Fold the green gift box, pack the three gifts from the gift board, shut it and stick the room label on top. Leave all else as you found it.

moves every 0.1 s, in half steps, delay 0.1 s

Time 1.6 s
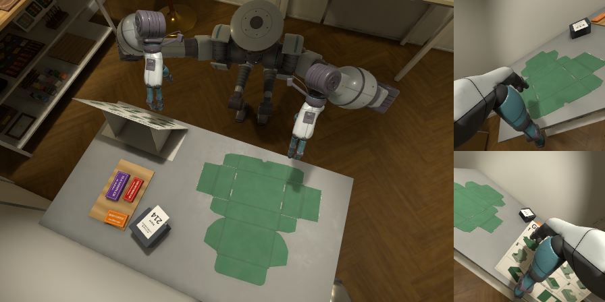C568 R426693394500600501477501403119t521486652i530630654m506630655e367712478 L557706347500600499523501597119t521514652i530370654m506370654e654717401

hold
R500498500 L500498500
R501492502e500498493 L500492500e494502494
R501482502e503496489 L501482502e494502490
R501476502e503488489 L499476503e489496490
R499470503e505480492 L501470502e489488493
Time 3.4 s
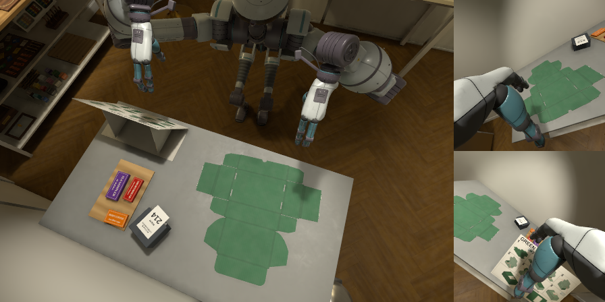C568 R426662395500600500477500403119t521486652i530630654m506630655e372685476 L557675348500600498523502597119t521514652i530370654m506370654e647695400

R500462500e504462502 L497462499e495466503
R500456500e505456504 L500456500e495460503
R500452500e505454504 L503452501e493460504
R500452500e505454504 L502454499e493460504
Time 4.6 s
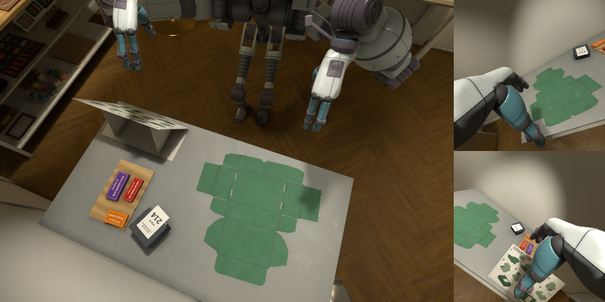C568 R426634395500600500477500403119t521486652i530630654m506630655e375659478 L557648348500600499523501597119t521514652i530370654m506370654e643671401

R500458500e504462500 L500458500e493464500
R498456501e504458502 L499456498e493462500
R500456500e504458502 L500454500e493462500
R500456500e504458502 L500454500e493462500
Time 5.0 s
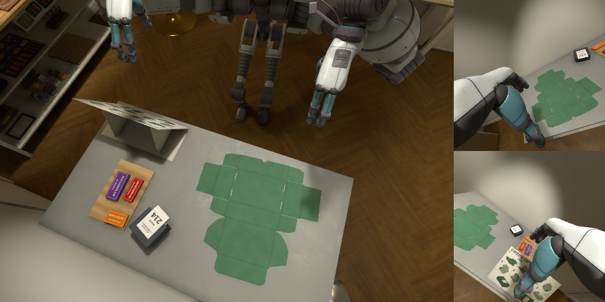C568 R426625395500600500477500403119t521486652i530630654m506630655e376650478 L557639348500600499523502597119t521514652i530370654m506370654e642663401

R500456500e504458502 L500458500e494462501
R500456500e502458503 L500458500e494462501
R500456500e503456505 L500456500e494462501
R500456500e503456505 L500454500e492462502
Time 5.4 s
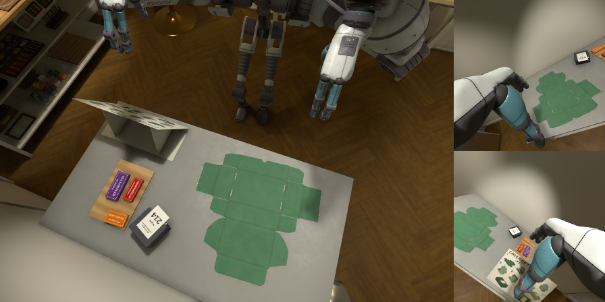C568 R426616395500600500477500403119t521486652i530630654m506630655e376641478 L557629348500600499523501597119t521514652i530370654m506370654e640655402

R500454500e505456504 L500456500e492462502
R500462500e504462502 L500462500e492466502
R500466500e501464506 L499468498e495470503
R501470497e499462510 L501470497e497468507
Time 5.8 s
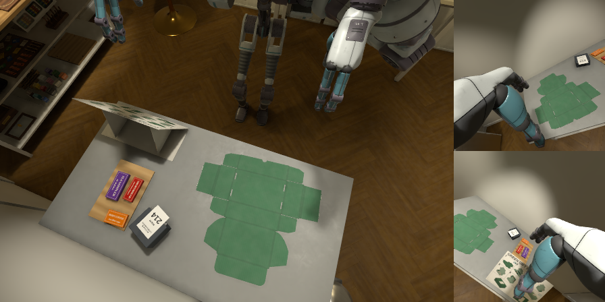C568 R426607395500600500477500403119t521486652i530630654m506630655e377632479 L557621348500600499523501597119t521514652i530370654m506370654e639647402

R499476498e501468509 L501476497e496476505
R499484498e500480504 L500484500e493488500
R499492498502500499500 L499494498502500499500e491500496
R500500496 L498498497e490504494
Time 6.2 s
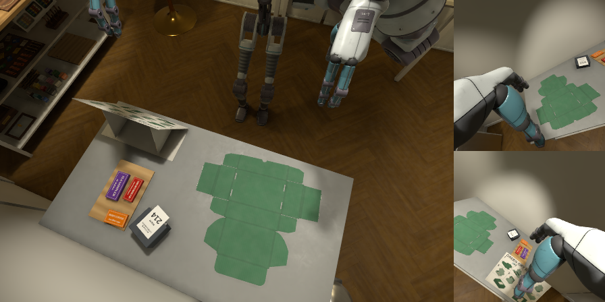C568 R426603395500600500477500403119t521486652i530630654m506630655e377628480 L557617348500600499523501597119t521514652i530370654m506370654e638645402

L498498497
L500500500500500500500
R499496503
hold
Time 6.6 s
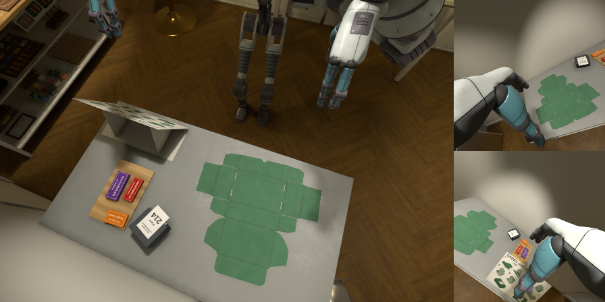C568 R426603394500600501477501403119t521486652i530630654m506630655e377628480 L557617347500600500523500597119t521514652i530370654m506370654e637645402

hold
B500502500
B501505499
B502509498
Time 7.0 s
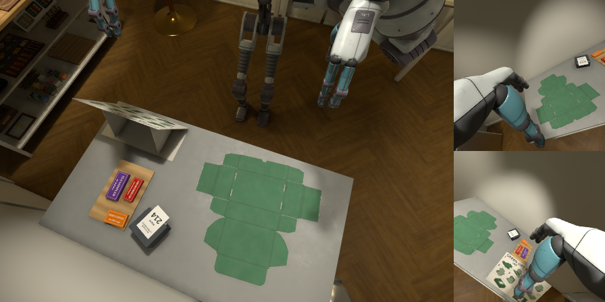C568 R426603394500600501477501403119t521486652i530630654m506630655e378628480 L557617347500600499523501597119t521514652i530370654m506370654e638645402

B502512497
B503516497
B503519497
B504522496
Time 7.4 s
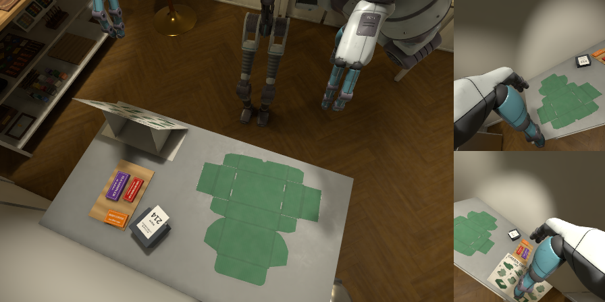C568 R430603393500600501476501403119t521486652i530630654m506630655e383628479 L561617345500600499524501597119t521514652i530370654m506370654e642645398

B504524495
B505527495
B505530494
B506532494
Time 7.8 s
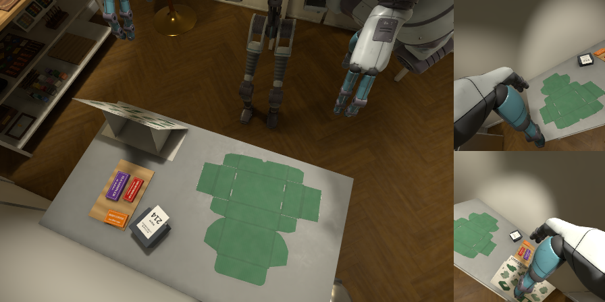C568 R438603390500600501474501403119t521486652i530630654m506630655e393628476 L568616340500600499525501597119t521514652i530370654m506370654e651645392

B506534493
B507536493
B507537493
B507538493
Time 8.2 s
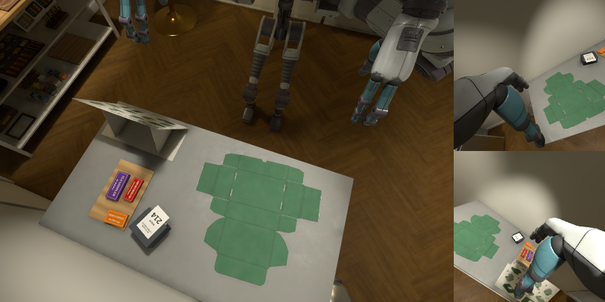C568 R449603386500600501472501404119t521486652i530630654m506630655e406628473 L578616333500600499527501596119t521514652i530370654m506370654e662645383

B507539492
B507540492
B507541492
B507541493
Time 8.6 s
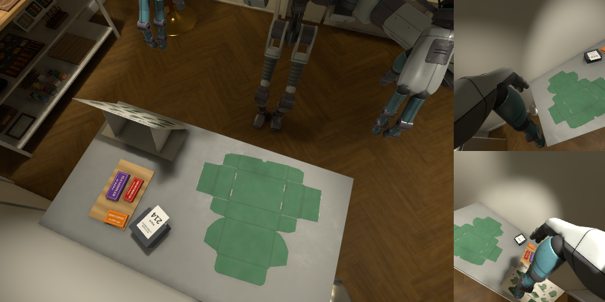C568 R461603381500600501470501405119t521486652i530630654m506630655e420628469 L588616326500600499529501596119t521514652i530370654m506370654e674645374

B507540492
B507539492
B507538492
B507537493
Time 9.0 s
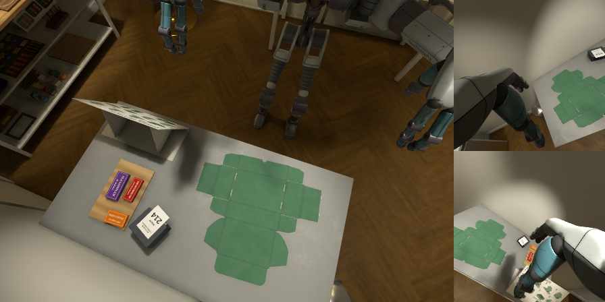C568 R473603376500600501468501405119t521486652i530630654m506630655e434628465 L600617317500600499531501595119t521514652i530370654m506370654e685645364

B507536494
B506534494
B506532494
B505530494
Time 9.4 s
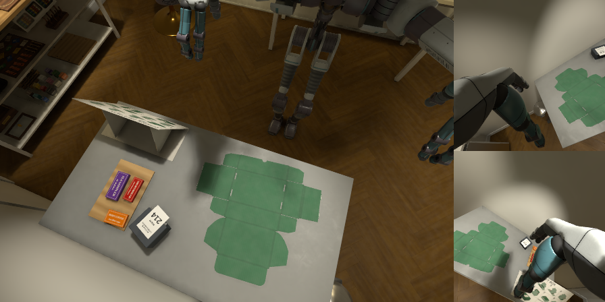C568 R484603370500600501466501406119t521486652i530630654m506630655e446628461 L609617310500600500533501594119t521514652i530370654m506370654e696645355

L497498502 B505527495
B504524495
B504521496
B504519496
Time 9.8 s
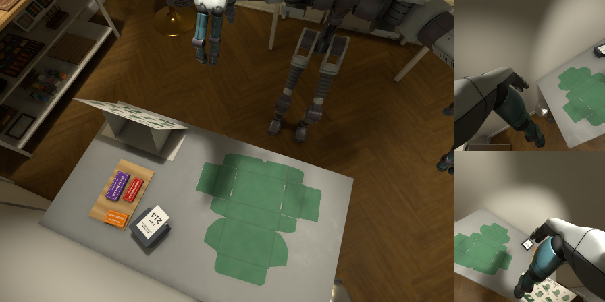C568 R492603367500600501465501406119t521486652i530630654m506630655e455628458 L616616304500600500535501594119t521514652i530370654m506370654e703645348

B503516497
B502512498
B501508499
B501505499
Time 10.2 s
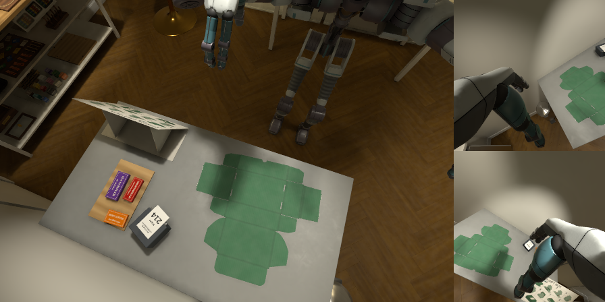C568 R496603364500600501464501407119t521486652i530630654m506630655e459628456 L620617301500600500535500594119t521514652i530370654m506370654e707645345

hold
hold
hold
hold
